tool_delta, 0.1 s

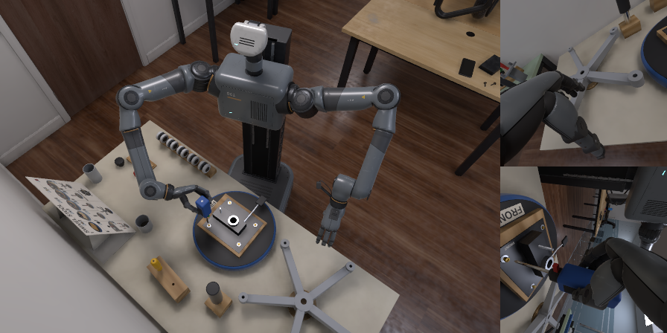R -203 1259 610, 65 54 -53, 64 -1 77, 35, tips 15 20 123, 26 71 125, 6 72 125, -15 72 121. L 289 1315 536, 0 100 1, 33 -1 94, 96, tips 17 13 122, 29 -106 123, 6 -107 125, -18 -107 121. Base. Camera 1516, -1 84 54, 100 1 0

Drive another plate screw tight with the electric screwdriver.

R500501500500500500485t506550476i498470488m500484494r501492498 L500500500 B500500500
